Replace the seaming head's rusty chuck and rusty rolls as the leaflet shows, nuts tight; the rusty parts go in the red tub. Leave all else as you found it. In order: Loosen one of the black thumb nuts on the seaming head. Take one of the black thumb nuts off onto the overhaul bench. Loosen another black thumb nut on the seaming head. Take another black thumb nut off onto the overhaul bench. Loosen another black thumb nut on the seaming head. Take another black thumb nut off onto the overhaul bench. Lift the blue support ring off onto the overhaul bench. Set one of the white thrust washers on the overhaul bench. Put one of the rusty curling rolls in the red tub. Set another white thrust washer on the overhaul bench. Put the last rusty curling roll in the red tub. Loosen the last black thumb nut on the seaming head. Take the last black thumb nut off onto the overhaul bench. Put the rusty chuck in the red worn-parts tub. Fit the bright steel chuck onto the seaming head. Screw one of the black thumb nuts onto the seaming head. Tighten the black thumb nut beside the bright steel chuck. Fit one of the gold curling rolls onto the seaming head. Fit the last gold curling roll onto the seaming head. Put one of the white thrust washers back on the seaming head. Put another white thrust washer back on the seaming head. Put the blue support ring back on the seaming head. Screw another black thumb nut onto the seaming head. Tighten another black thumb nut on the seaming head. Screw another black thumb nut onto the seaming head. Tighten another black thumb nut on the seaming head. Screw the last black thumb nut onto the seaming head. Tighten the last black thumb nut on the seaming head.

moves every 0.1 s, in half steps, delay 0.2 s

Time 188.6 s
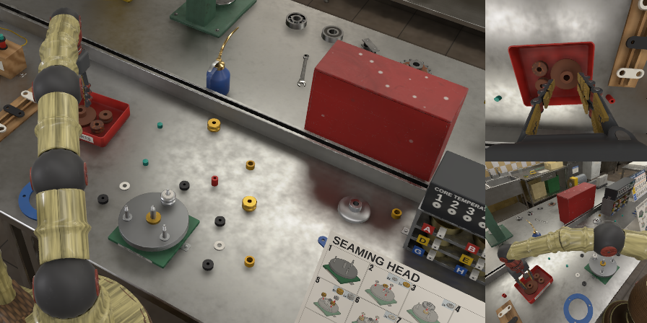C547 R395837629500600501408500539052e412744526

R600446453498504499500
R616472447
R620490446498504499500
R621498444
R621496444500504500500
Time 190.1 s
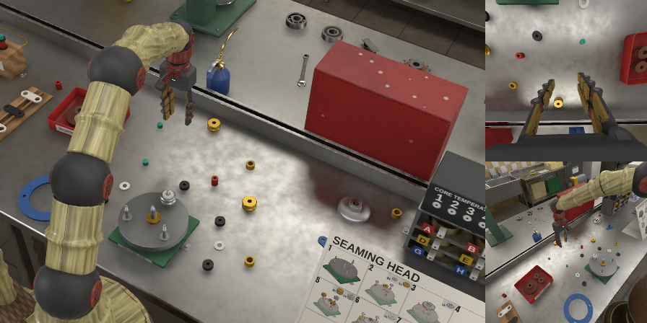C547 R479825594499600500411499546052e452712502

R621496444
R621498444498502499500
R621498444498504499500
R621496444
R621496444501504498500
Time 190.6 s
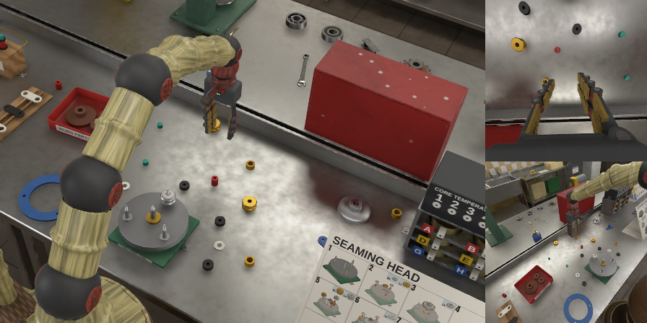C547 R507825583499600500412499548052e463711497

R621496444
R621496444501504498500
R621496444
R621496444501504498500
R621500444
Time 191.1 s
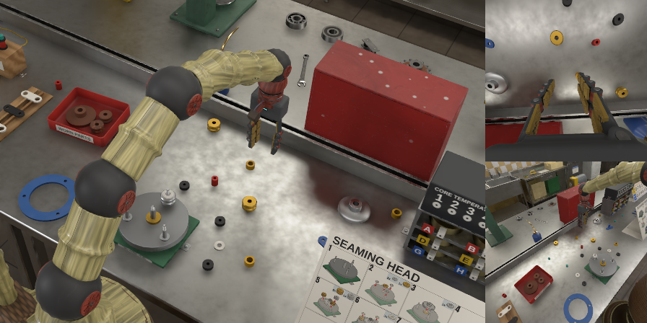C547 R540825569499600500414499551052e481716492

R621498444
R621498444499502497500
R621496444499504497500
R620496446
R621498444501504498500
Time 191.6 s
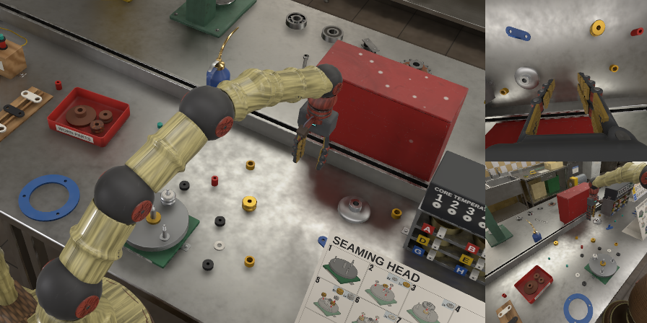C547 R571825557499600500415499553052e497725488

R616510447
R608530450501504498500
R582552461
R546568475499504497500
R514564491
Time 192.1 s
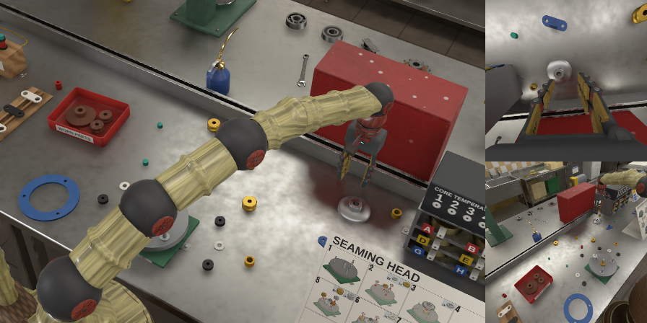C547 R599831545499600500417499556052e514744485

R496548499
R493526502501500498500
R494510500
hold
hold
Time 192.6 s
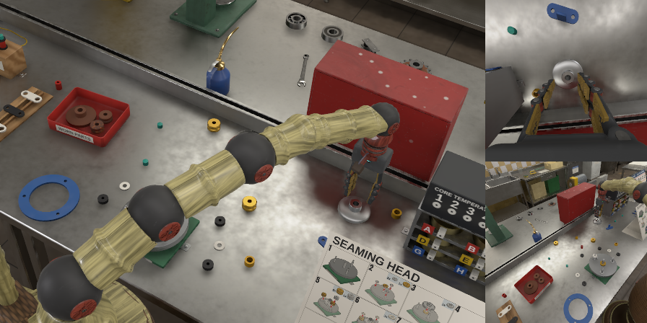C547 R602842544500600500418500557052e516750485

hold
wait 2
R494496500
R491498501
R491498501
hold
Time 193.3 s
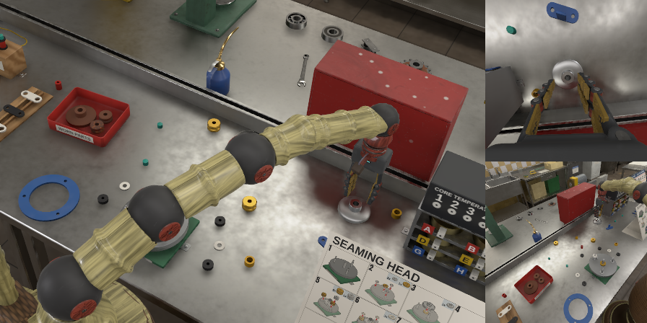C547 R601842544500600500418500557052e516750485

hold
R496496499
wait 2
R496512500
R495526502
R495536502
R497530501
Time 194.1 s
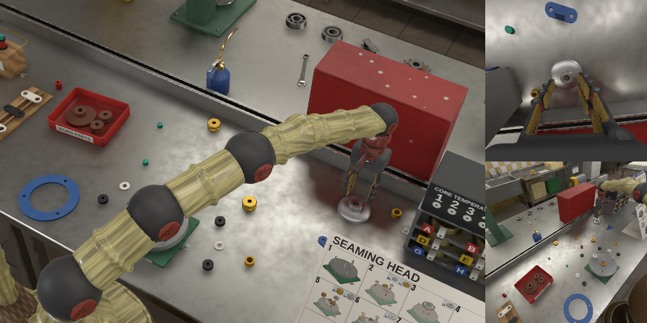C547 R601844545500600500418500557052e516752486

R496524499
R496522499
R496520499
R496520499
R496510499
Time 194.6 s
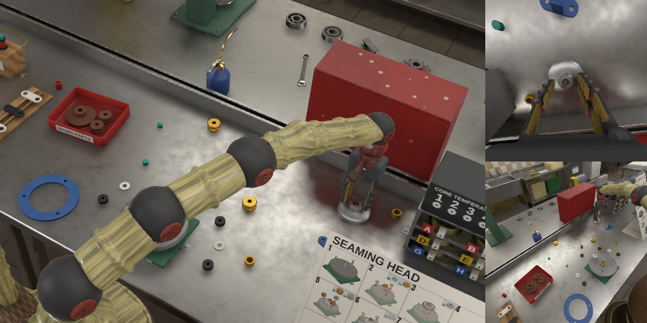C547 R601852545500600500418500557052e517756487

hold
hold
hold
hold
R496498499500500500474
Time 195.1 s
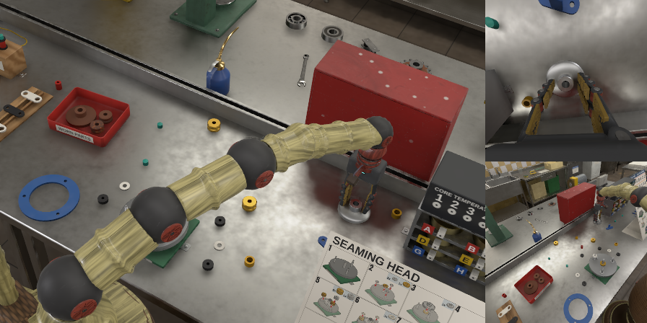C547 R601854545500600500418500557052e517756487

hold
hold
hold
hold
hold
hold
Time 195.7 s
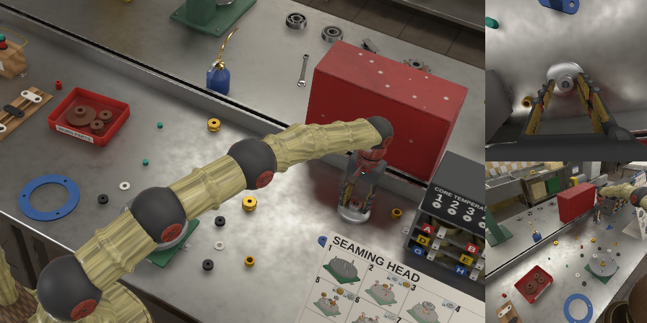C547 R601854545500600500418500557050e517757487

hold
hold
hold
hold
hold
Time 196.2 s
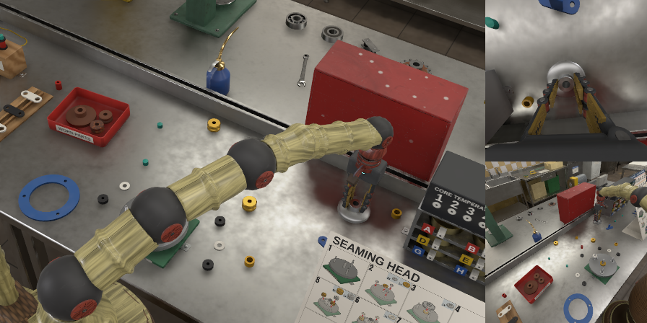C547 R601854545500600500418500557035e517757487

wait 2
R496474499
R496448499
R498408499
R498380499
R491366496
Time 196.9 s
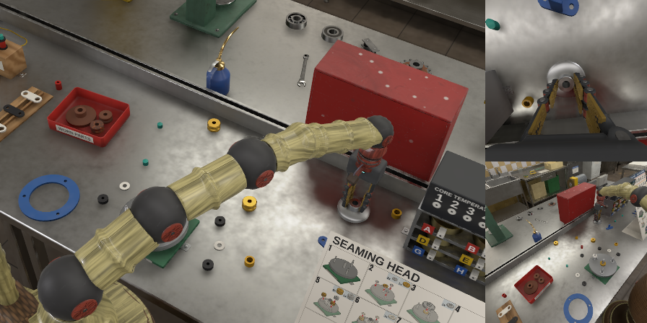C547 R601852545499600500418499557035e517755487

R481372495
R454396492
R425424488
R398454486
R386470483
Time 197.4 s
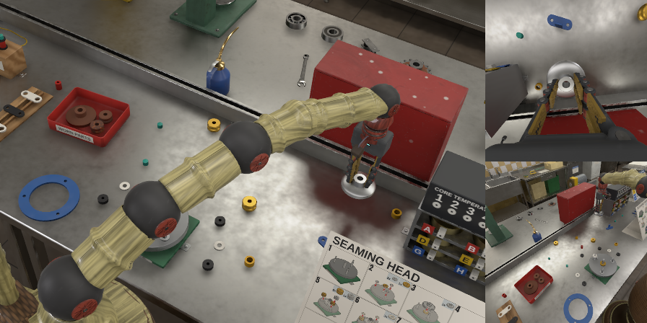C547 R596824544500600500418500557035e508732482

R380486483
R383490482
R384490482
R385490481
R383490480
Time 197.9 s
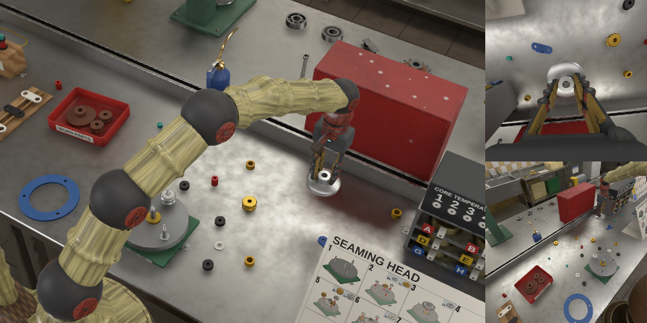C547 R568820540501600500418500557035e490710476

R383488480
R383488480
R385490481
R385492481499502502500
R384490482
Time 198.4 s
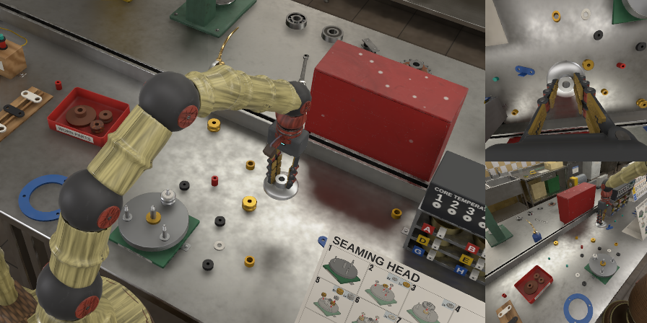C547 R539820535501600500418500557035e472697469

R385490481
R385490481
R386492479
R386490479
R386490479
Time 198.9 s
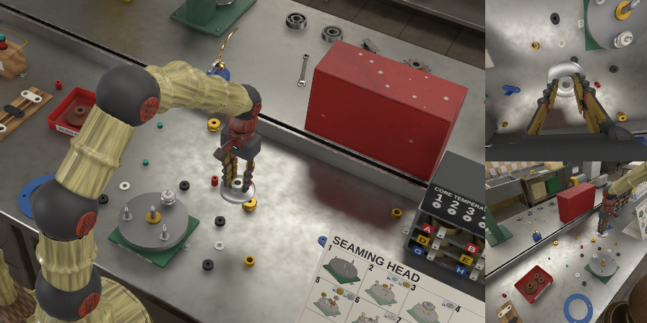C547 R513820531501600500418500557035e459691463

R385490481
R385492481
R385492481
R388492479
R395492482
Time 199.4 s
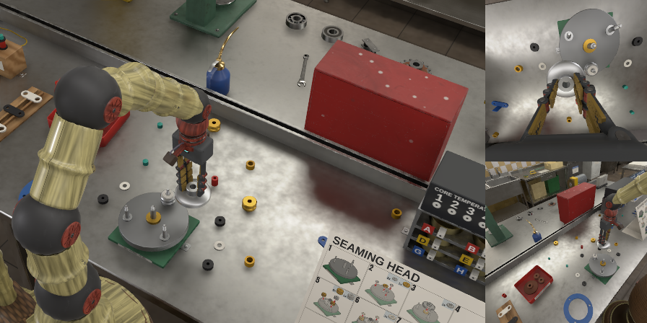C547 R481820525501600500418500557035e443684451

R418500485
R446510489
R476518495
R494518498
R501508498
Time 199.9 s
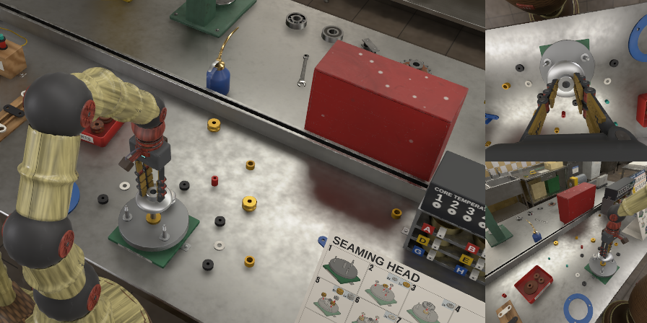C547 R461822521500600500418500557035e437683448

Re505494519
hold
hold
hold
hold
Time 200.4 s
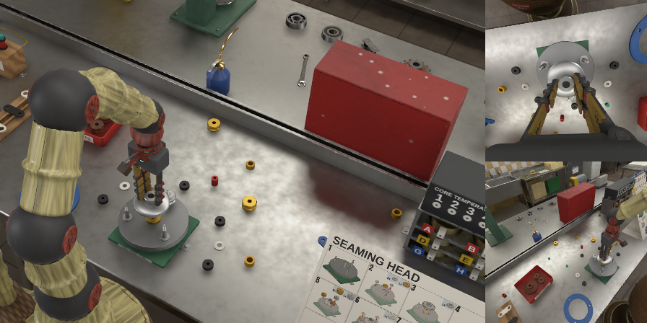C547 R460825522500600500418500557035e438683450

hold
R504492495
hold
R504492495
hold
hold
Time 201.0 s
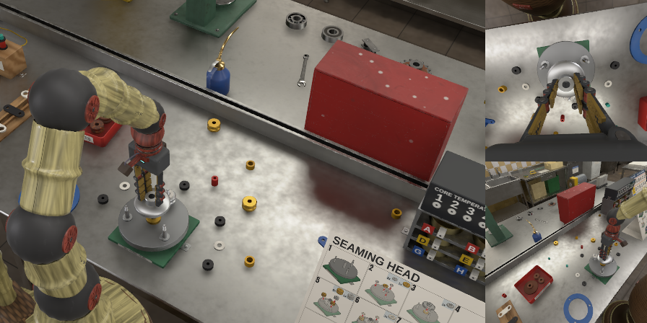C547 R461825521500600500418500557035e438683450

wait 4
R498494499
R498498499
R498506499
R499512497
R500512496
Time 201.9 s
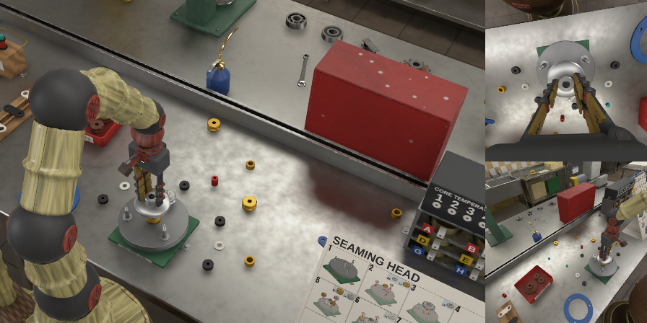C547 R461827522500600500418500557035e438684451

R501506496
R501502496
R499502497
R499498497
hold
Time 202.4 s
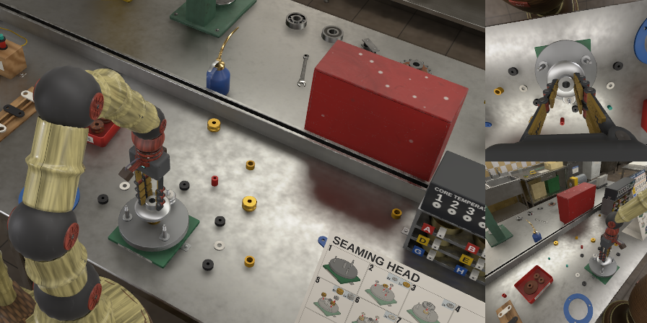C547 R461831522500600500418500557035e439685454

hold
R500504496
R500518496
R499526497
R499522497
R499516497
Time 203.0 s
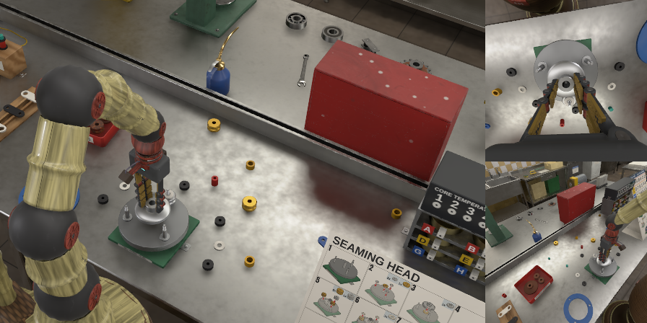C547 R461833522500600501418500557035e439686455

R500510496
hold
R499494497
hold
hold
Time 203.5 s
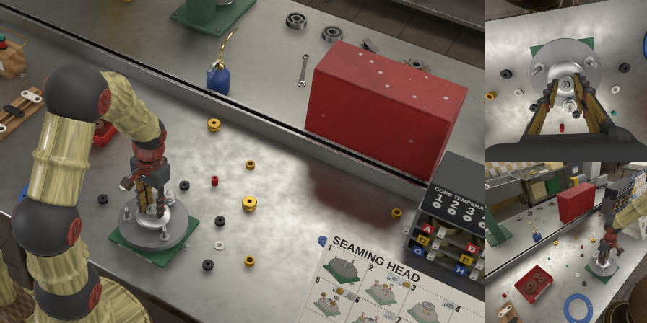C547 R461839522500600501418499557035e441688459

R499500497500500500511
hold
hold
hold
hold
hold
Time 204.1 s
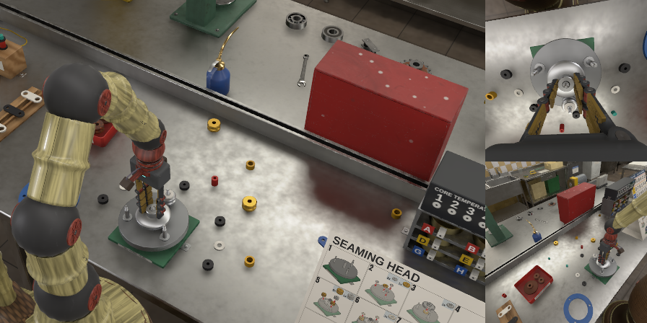C547 R461839522500600500418500557037e441688460

hold
hold
R501486496
R501466496
R503446499500494500500
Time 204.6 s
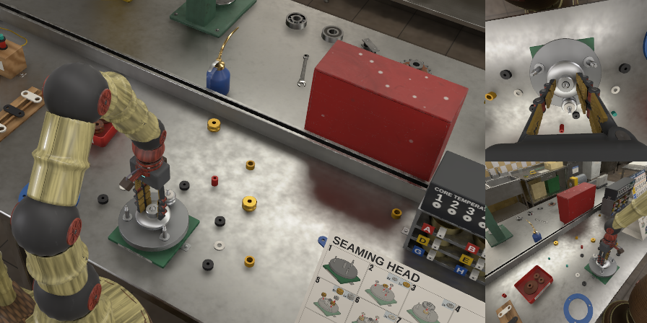C547 R461839522500600500418500557046e441688459

R505434498500484500500
R527442502500466500500
R564460508500444500500
R596480514500430500500
R610492515500428500500
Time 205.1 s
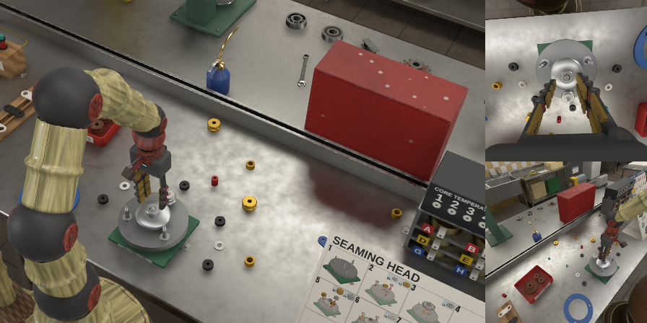C547 R464827522500600501410500543046e440684452

R613496514501428498500
R611498514501428498500
R606506514501426496500
R603524512501420496500
R581552508501416498500
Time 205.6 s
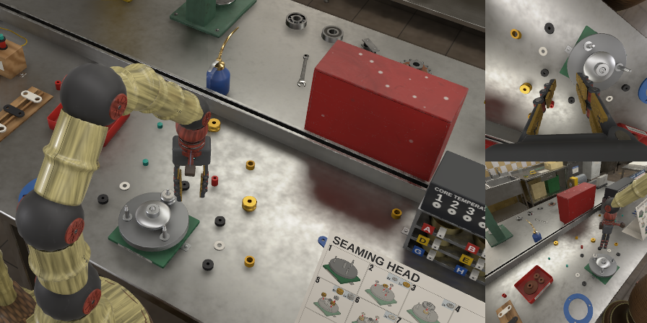C547 R491825527499600500402499482046e452688460

R550582505501418498500
R520594499501428496500
R501588496501440496500
R497566497501458496500
R497546497501478498500
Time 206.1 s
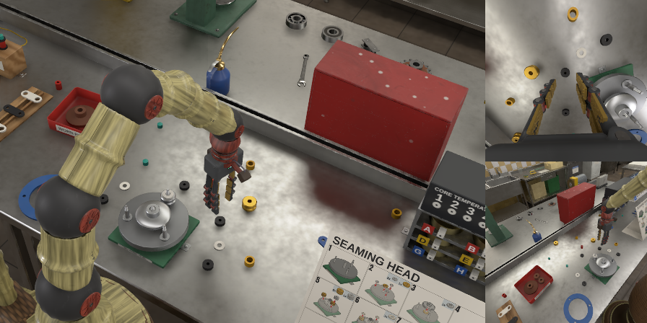C547 R505842530499600500434499425046e464698472

R499526497
hold
hold
hold
hold
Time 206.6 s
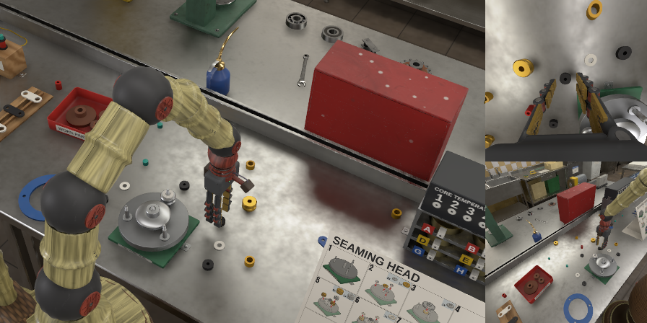C547 R505851530500600500445500416046e466701475

hold
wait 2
R503508499
R502518501
R503524499
R501522498
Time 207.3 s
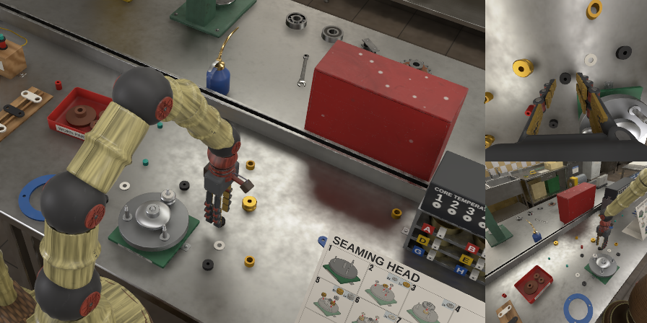C547 R505852530500600500445500416046e467703476

R500520496
R499518497
R501510498
hold
hold
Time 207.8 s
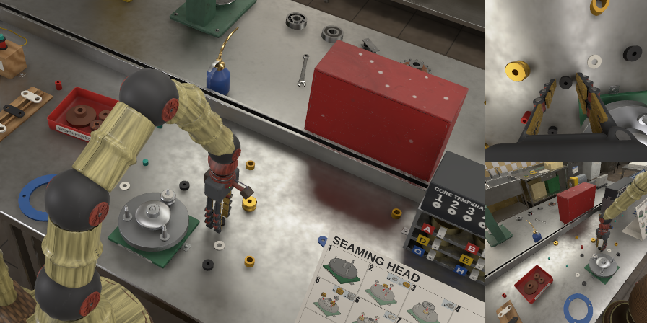C547 R505858530500600500445500416046e468705479

hold
hold
R501496498500498500474
hold
hold
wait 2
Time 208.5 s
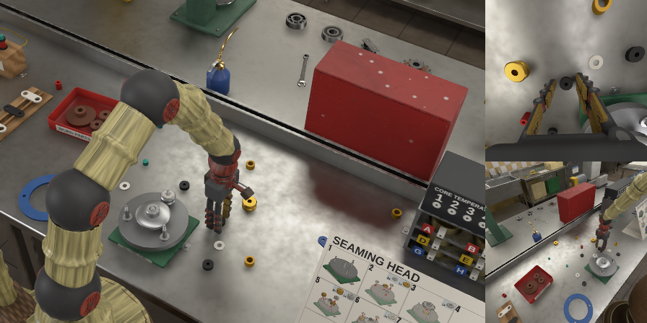C547 R505858530500600500446500416046e468706479

hold
hold
hold
hold
R499496497500500500491
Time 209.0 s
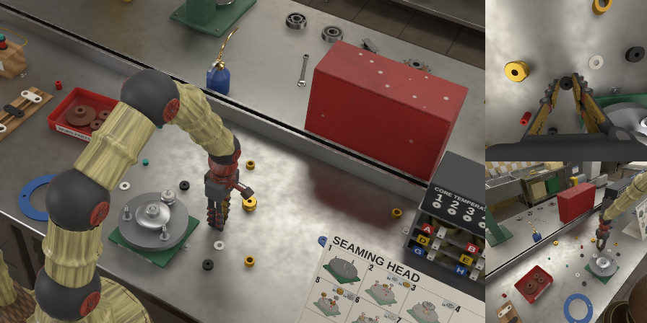C547 R505858530500600500446500416028e468706479

hold
hold
hold
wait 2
R501476498502496501500
R501450498502488501500
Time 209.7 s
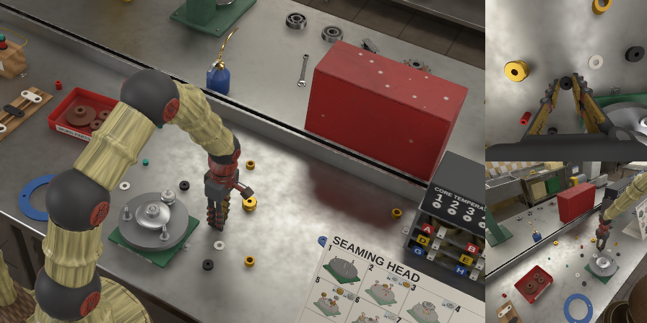C547 R505858530500600500446500416027e468706479

R501416498501470498500
R498400495500450500500
R497386497500436500500
R491386496499430502500
R463404490497422501500
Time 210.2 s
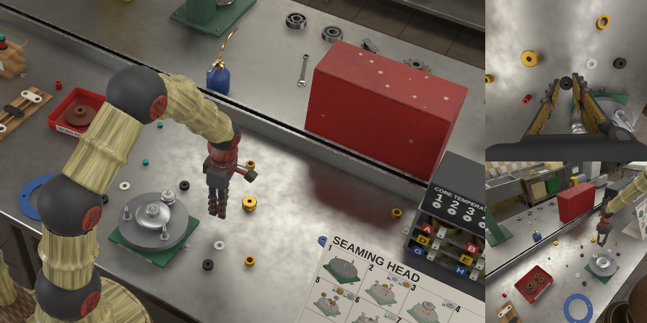C547 R505839530500600501474501403027e462696469

R430430481497418501500
R403460474500420500500
R391482472500426500500
R385496470499430502500
R387498470499432504500
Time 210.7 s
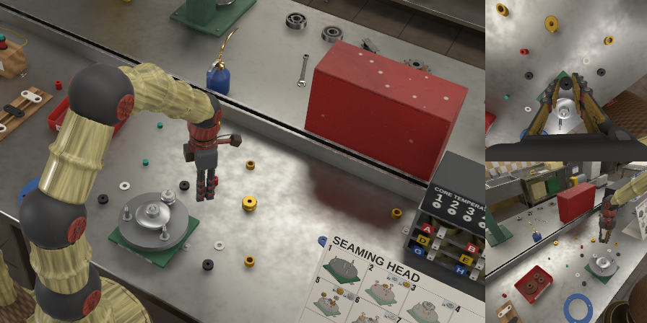C547 R488824526501600501539500408027e448686457

R391498472499434504500
R397500472501438503500
R418508478501448503500
R446514483501460503500
R476520490499476504500
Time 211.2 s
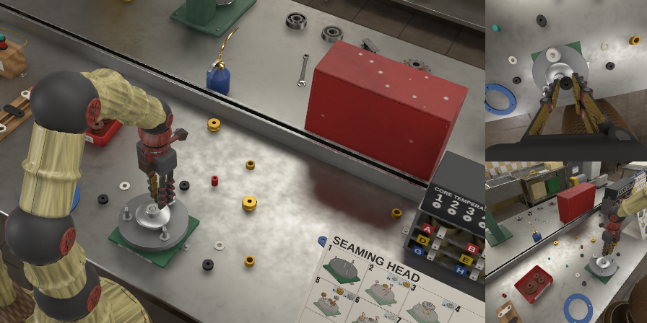C547 R462825519501600501581499441027e437683448

R493520497
R499514497
hold
hold
hold
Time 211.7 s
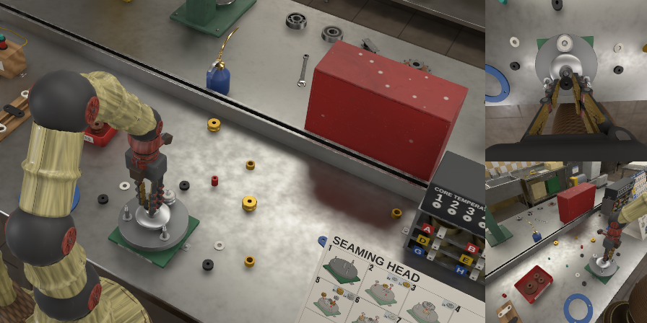C547 R459829519499600500587500450027e438684450

R501496498
hold
hold
hold
hold
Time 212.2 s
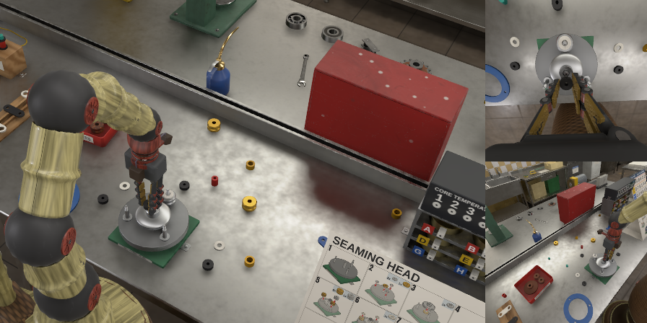C547 R459829519500600500587500450027e437684450

R501498498
R504498501
R506500507
R507500509
R505502509
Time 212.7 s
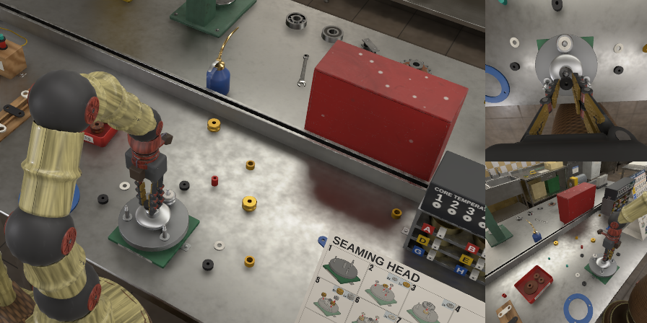C547 R460829519500600500587500450027e438684451

R505500504
R504500501
R502500501
R501502498
R501500498
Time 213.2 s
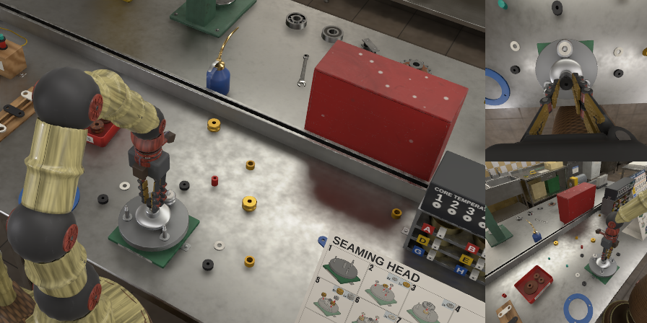C547 R461830521500600500587500450027e439685453

hold
R501498498
hold
Re503494510
hold
hold
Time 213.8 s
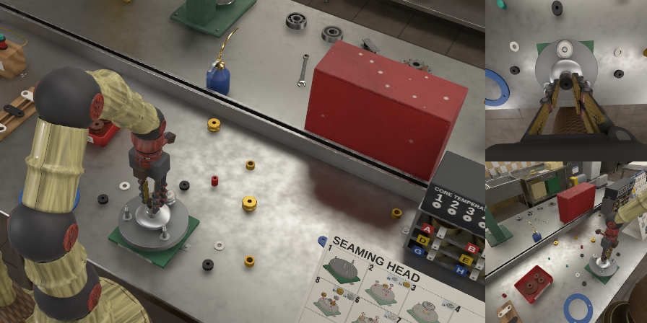C547 R461831521500600500587500450027e439685454

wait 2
R500498496
R500500496
R500502496
R501504496
R501504498
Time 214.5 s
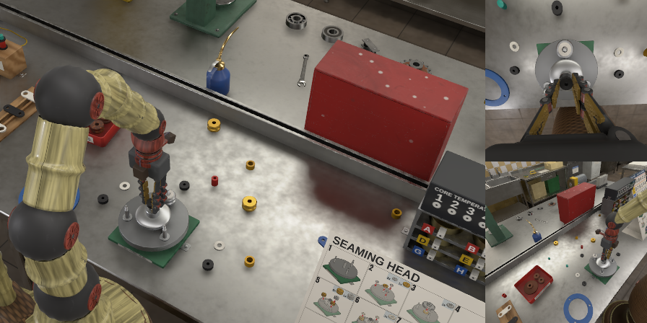C547 R461831521500600500587500450027e439685454

R500504496
R500502496
hold
hold
hold
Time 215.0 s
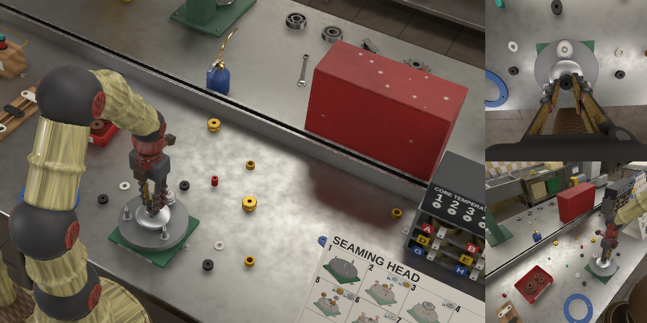C547 R461833521500600500587500450027e439686455

R500498496
R500500496
R500504496
R500504496500508500500
R500502496500546500500
R500502496500590500500
R500502496500616500500
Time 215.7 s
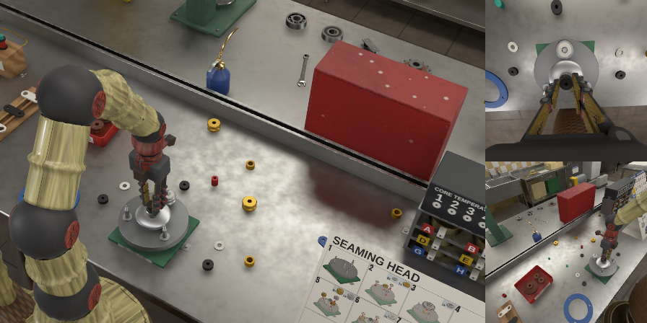C547 R461833522500600501585500447027e439686455

R500502496499622502500
R500502496499622502500
R500502496499622502500
R500502496499622502500
R500502496499624502500
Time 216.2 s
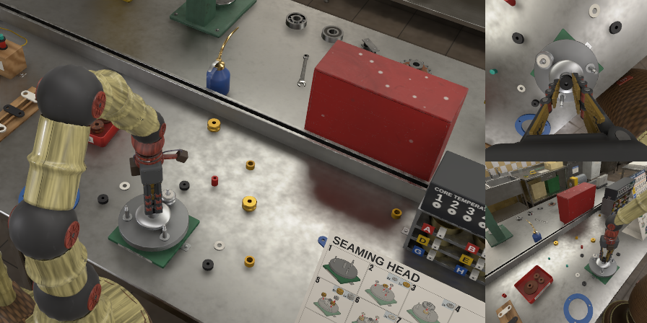C547 R461833522500600501513501401027e439686455

R500502496499624502500
R500502496498622499500
R498502495497622501500
R498502495499622502500
R498502495499624502500
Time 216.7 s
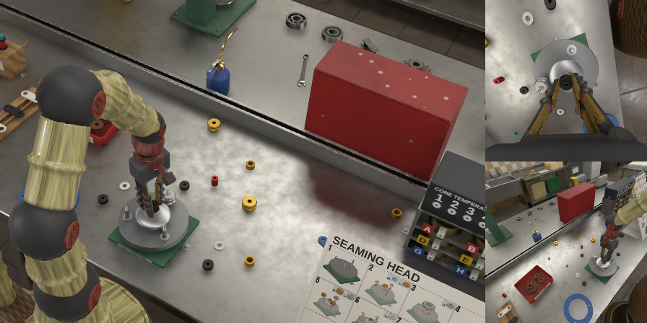C547 R461833522501600500415501447027e439686456

R498502495499624502500
R498502495499622502500
R498502495499622502500
R500502496499622502500
R500502496499624502500
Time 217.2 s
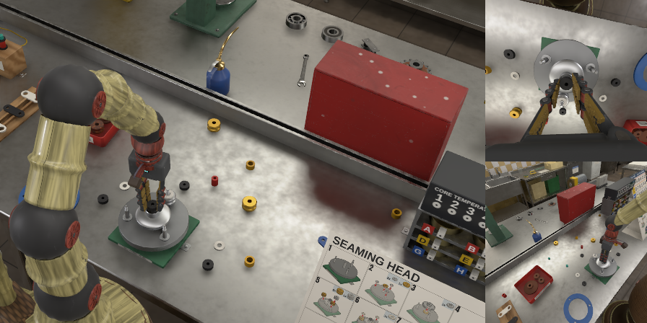C547 R461833522501600500412500548027e439686456

R500502496501624503500
R500502496502622501500
R500500496500622500500
R500500496500622500500
R500500496500624500500
